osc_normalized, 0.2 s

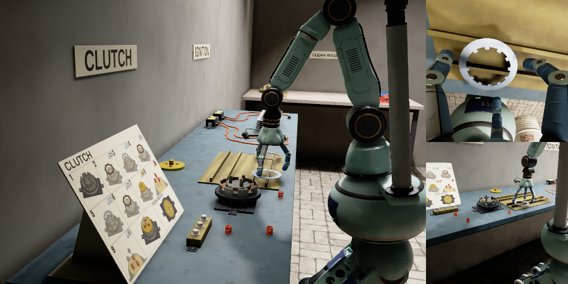R 276 -30 41, -1 -2 -100, -40 -92 2, 111, tips 0 -81 147, 47 27 146, -47 27 147. Base. Camera 290 1419 476, 13 -96 -24, -99 -14 3

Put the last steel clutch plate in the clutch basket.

[-0.002, 0.000, -0.081, 0.000, 0.000, 0.000, -0.56, 0.000, 0.000, 0.000, 0.000, 0.000, 0.000, 0.000, 0.000, 0.000, 0.000, 0.000, 0.000]
